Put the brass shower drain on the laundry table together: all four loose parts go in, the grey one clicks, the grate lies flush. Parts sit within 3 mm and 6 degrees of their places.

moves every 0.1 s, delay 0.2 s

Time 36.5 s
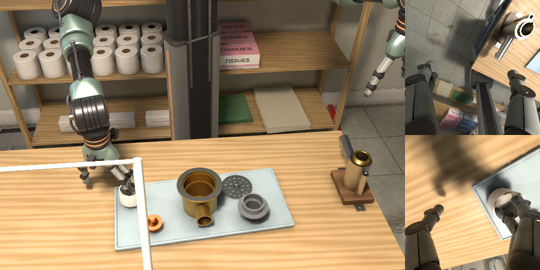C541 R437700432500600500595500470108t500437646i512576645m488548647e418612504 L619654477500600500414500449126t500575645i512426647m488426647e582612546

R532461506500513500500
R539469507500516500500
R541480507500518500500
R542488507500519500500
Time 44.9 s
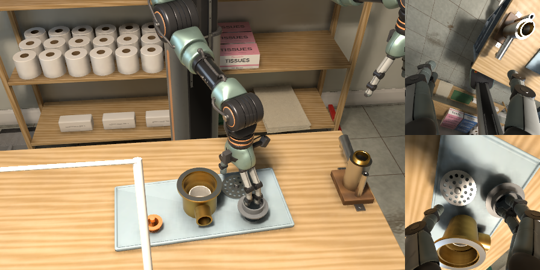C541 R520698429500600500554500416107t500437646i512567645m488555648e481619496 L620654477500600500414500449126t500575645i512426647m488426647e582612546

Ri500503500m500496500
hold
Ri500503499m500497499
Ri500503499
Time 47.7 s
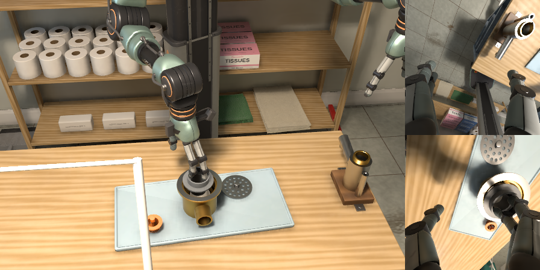C541 R487684437500600500554500416105t500437646i512571646m488546647e449626508 L619654477500600500414500449126t500575645i512426647m488426647e582612546

hold
hold
hold
R501501500498500499500
R502504498496500498500
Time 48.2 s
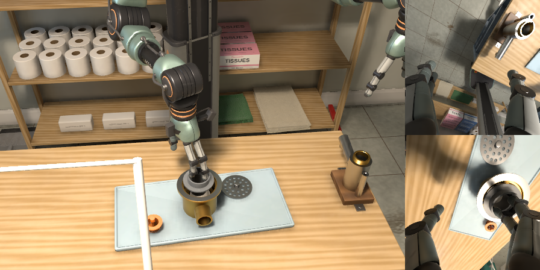C541 R488684437500600500554500416105t500437646i512571646m488546647e449626508 L619654477500600500414500449126t500575645i512426647m488426647e582612546

R501506499497500498500
R500507501
R500510501
R500512502
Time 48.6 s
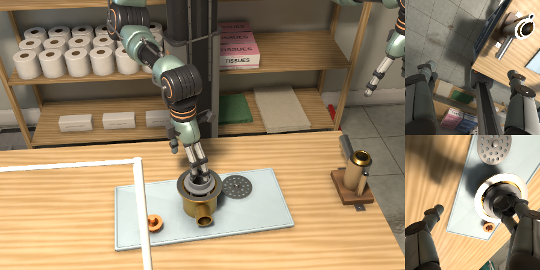C541 R488686436502600496554496416105t500437646i512571646m488546647e449626509 L619654477500600500414500449126t500575645i512426647m488426647e582612546

R500513501
R500512502
R500506501
hold
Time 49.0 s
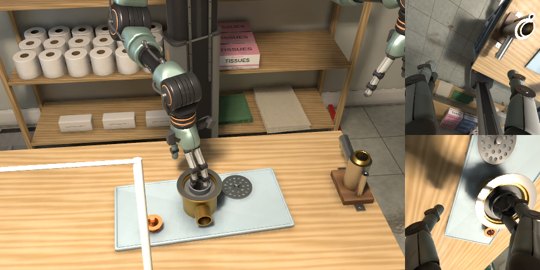C541 R488692437502600497554496416105t500437646i512571646m488546647e450627509 L619654477500600500414500449126t500575645i512426647m488426647e582612546

R500498501499500500500
R500498501
R500500501
R499504501
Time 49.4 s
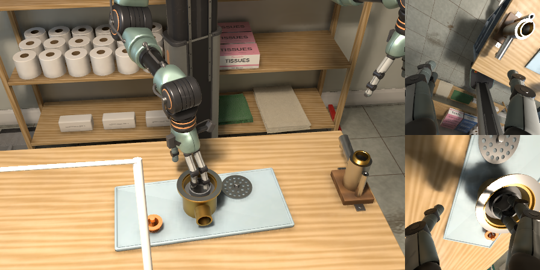C541 R488693437502600496554495416105t500437646i512571646m488546647e450627510 L619654477500600500414500449126t500575645i512426647m488426647e582612546

R500509501
R500510501
R499513502i500510496m500504500
R499514503i500510496m500506500
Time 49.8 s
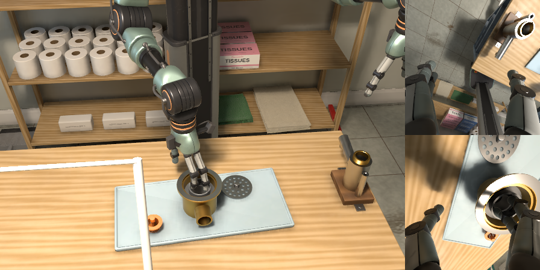C541 R488695436503600495554494416104t500437646i512570646m488545647e450627510 L619654477500600500414500449126t500575645i512426647m488426647e582612546

R500514503m500507500
R500513501i500510496m500503501
R500511501m500498502
R500505501i500510496m500496502
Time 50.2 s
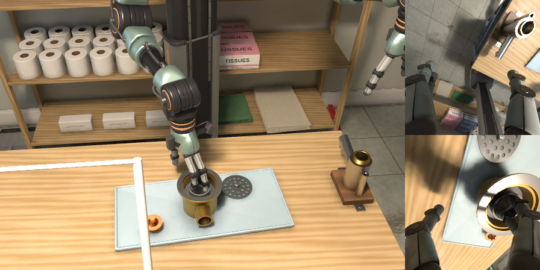C541 R488696436503600492553491416106t500437646i512572646m488547644e450627511 L619654478500600500414500449126t500575645i512426647m488426647e583611545

R500499501
R501495500
R501492500i500507497
R501492501i500510496m500498501
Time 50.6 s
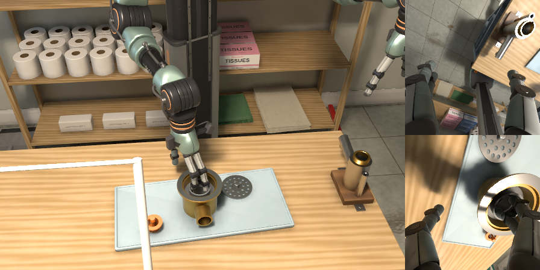C541 R488696437503600492553492416107t500437646i512573645m488548644e450627511 L619654477500600500414500449126t500575645i512426647m488426647e583611545

R501493501m500498500
hold
R501496501i500510496
hold
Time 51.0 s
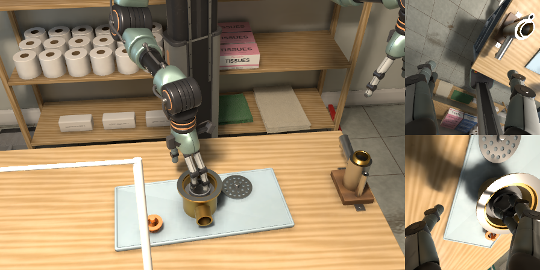C541 R488694437502600496553496416106t500437646i512573646m488548646e450627510 L619654477500600500414500449126t500575645i512426647m488426647e582612546

hold
Ri500505498m500498500
Ri500502499m500499500
Rt500499500i500501500m500501500
Rt500497500i500503500m500503500
Rt500496500m500504500
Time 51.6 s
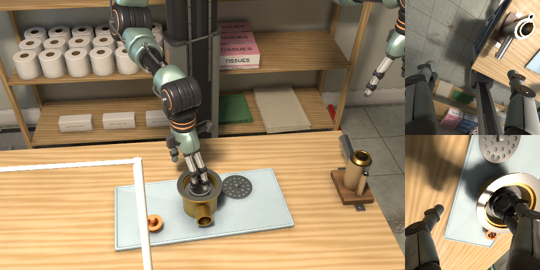C541 R488694436502600496553496416106t500437646i512573646m488548646e450627509 L619654477500600500414500449126t500575645i512426647m488426647e582612546

Rt500495500i500505499m500505500
Rt500492500i500504499m500519500
Rm500518501
Rt500496500m500514501
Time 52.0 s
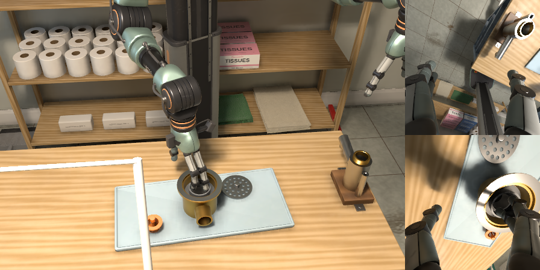C541 R488693437502600496553495416114t500432646i512573647m488553646e450627510 L619654477500600500414500449126t500575645i512426647m488426647e582612546

Rt500498500
Rt500501500i500501499m500501500
R501491501t500512500i500492499m500489500
R500481501i500490499
R493476492t500511499i500490499m500490499
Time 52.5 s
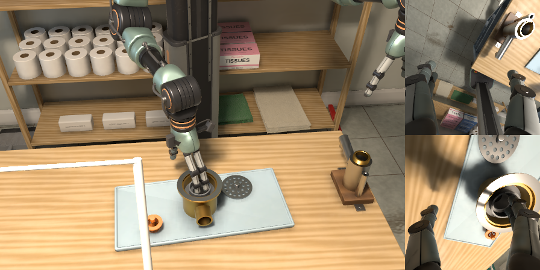C541 R488693436502600496553495416126t500426646i512572647m488570647e450627510 L619654477500600500414500449126t500575645i512426647m488426647e582612546

R484477480501500500500t500507499i500489499m500490499
R477483468502500501500t500506500i500488500m500490500
R472492461t500505500i500488500m500488500
R471500458502500501500t500506500i500487500m500488500
